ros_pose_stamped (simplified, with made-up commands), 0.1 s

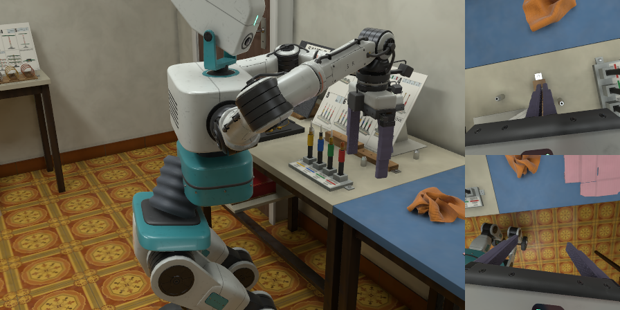R 306 -405 242, 0 0 -100, 0 -100 0, 128. L 612 17 66, 6 -26 -96, -98 -21 0, 4. Base. Camera -241 -1393 718, 22 90 -39, 97 -24 -2
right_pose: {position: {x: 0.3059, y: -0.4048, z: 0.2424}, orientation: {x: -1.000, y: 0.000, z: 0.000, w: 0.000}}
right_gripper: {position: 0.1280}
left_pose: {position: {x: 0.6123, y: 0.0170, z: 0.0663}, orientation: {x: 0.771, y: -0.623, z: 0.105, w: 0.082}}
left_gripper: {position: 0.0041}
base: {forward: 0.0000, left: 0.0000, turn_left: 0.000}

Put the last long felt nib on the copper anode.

right_pose: {position: {x: 0.3058, y: -0.4045, z: 0.2424}, orientation: {x: -1.000, y: 0.000, z: 0.000, w: 0.000}}
left_pose: {position: {x: 0.5802, y: 0.0091, z: 0.0944}, orientation: {x: 0.726, y: -0.675, z: 0.095, w: 0.090}}
left_gripper: {position: 0.0004}
